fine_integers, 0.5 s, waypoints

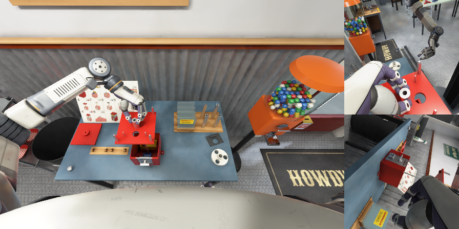R 205 -159 159, 93 -3 -35, 3 100 0, 7, tips 15 31 125, 15 63 126, 6 43 74, -10 40 66, -21 39 60. L 415 148 389, -48 -1 -87, 3 100 -2, 14, tips 16 -30 125, 24 -59 127, 6 -59 125, -10 -43 56, -22 -41 51. Base. Head 0 56. Camera 121 0 865, 56 0 -83, 0 -100 0
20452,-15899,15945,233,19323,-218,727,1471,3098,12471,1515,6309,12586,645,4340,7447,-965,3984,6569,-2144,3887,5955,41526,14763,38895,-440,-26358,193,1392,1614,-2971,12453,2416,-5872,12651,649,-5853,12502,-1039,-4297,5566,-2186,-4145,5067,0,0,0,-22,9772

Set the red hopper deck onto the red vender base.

20441,-15925,15960,234,19321,-217,729,1486,3097,12476,1459,6385,12584,642,4274,7394,-967,3990,6580,-2111,3964,5984,41526,14747,38882,-487,-26369,274,31,1834,-4773,11952,2159,-4630,12220,605,-5185,12199,-1063,-4329,5545,-2143,-4141,5064,3,60,1,-35,9771
